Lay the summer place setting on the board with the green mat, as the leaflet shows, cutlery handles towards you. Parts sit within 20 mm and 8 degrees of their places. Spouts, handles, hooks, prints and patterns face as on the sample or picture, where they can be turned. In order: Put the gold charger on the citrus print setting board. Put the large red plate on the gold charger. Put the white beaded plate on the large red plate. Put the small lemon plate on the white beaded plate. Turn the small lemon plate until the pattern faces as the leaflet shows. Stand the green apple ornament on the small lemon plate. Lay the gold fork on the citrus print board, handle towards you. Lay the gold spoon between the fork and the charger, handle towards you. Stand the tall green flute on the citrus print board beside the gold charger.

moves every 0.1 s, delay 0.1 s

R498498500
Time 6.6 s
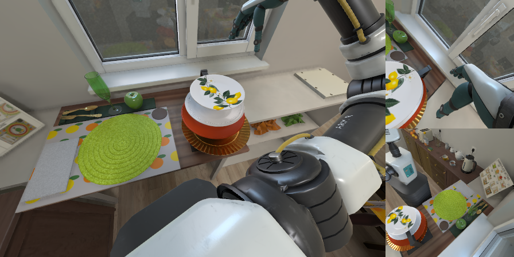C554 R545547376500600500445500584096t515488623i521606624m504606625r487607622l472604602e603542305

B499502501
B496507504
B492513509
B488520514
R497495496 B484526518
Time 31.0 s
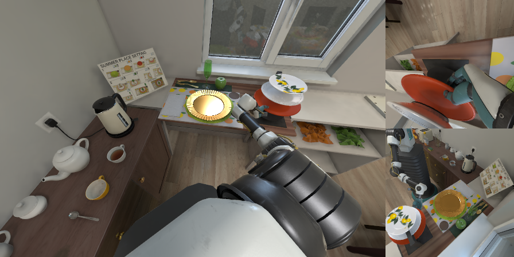C552 R614643398587507548498599489006t516535624i521556626m503557626r488554622l472556610e578607303

Rt499504500i500500499
Rt500506498i500493498m501497499r500496500l500496500
Rt503522491i499483495m500491497r501497499
Rt505535480i498475489m500487494r501494497
R500497499501500499500t506538477i497475487m501488494r501493496
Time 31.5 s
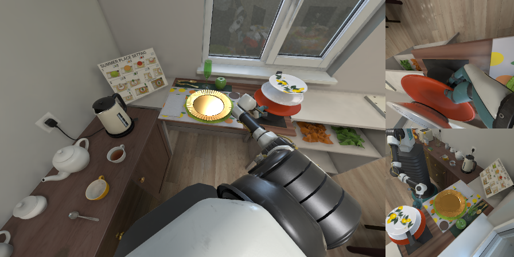C552 R614643398587507548498599489001t515538624i522554626m504555625r487551622l472551610e578607303

R499495499501500497500t506539477i497474487m501488494r501494497l500499499
R499492499501500494500
R499490500502500492500
R499490499502500492500i497473486
R499493499502500494500
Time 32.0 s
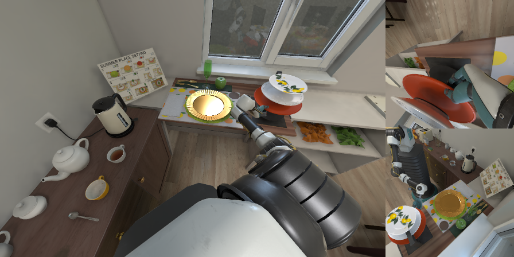C552 R614641398588501548504599489000t515540623i521554626m503554625r488550621l472549609e577608303

R499494499
hold
R499496498502500498500
hold
hold
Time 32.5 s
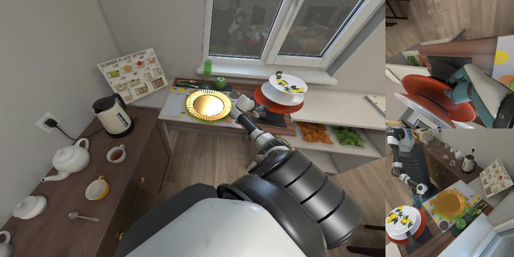C552 R614640398588498548508599490000t515539623i522553626m503554625r488551621l472549609e576609303

R491496500500499503500
R482495501499498507500
R472495501499497506500
R466496501500496502500
R458498502501496499500
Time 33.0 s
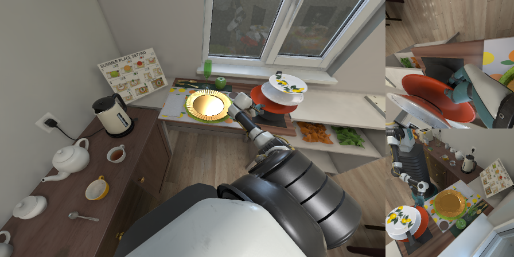C552 R606640399586506551500599488000t516540623i522553626m503554625r488550621l472549609e576609303

R452497504501495498500
R446497506501494498500
R442497507501493498500t505538478i497473486m502487494r501495498
R439498508501493499500
R439498508502493499500
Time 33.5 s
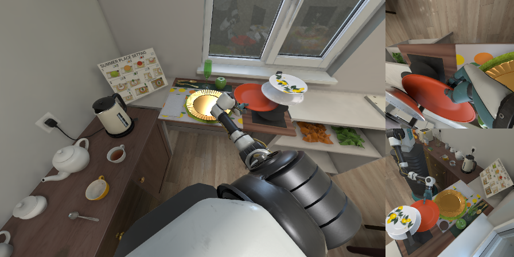C552 R583640401581506558501599487000t516540623i522553626m504554625r488550621l472549609e560617304

R439500509502493499500
R440504510502493498500
R440508510501493498500
R441510510501493499500
R443510509501493499500
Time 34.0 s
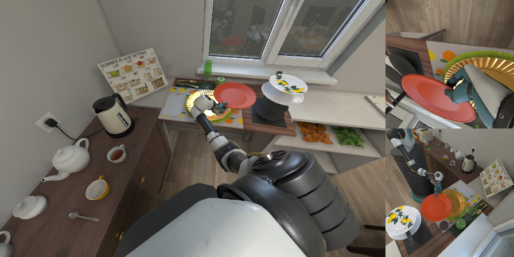C552 R550643408573506568503599488000t516539623i521553626m506554626r488550621l472549609e535621306

R446511509502493499500
R451510508502493499500
R457509508501494500500
R463508507500495501500
R470507505498496501500
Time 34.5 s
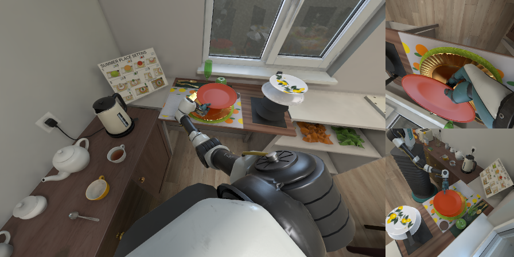C552 R525650413565507576504599488000t516539623i521553626m506554626r488550621l472549609e517616309

R482504502494498503500
R492501500491499505500
R499500499489500507500
R501500499487500507500
R501500500484500509500
